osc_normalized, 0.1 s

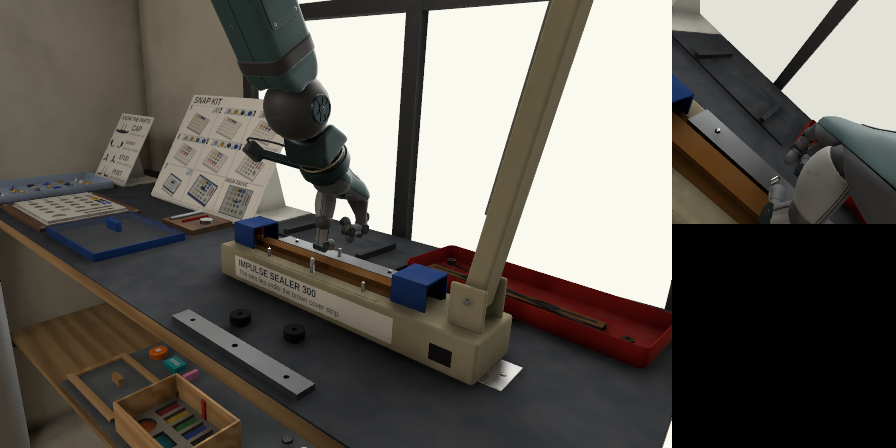R 121 -586 76, 3 -1 -100, 4 -100 1, 18, tips 17 24 106, 17 70 107, 6 43 74. Base. Camera -314 -83 310, 64 -72 -28, -74 -67 3

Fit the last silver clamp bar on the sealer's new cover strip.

[0.000, 0.001, 0.036, 0.000, 0.000, 0.000, 0.63, 0.000, 0.000, 0.000, 0.000, 0.000, 0.000, 0.000, 0.000, 0.000, 0.000, 0.000, 0.000]
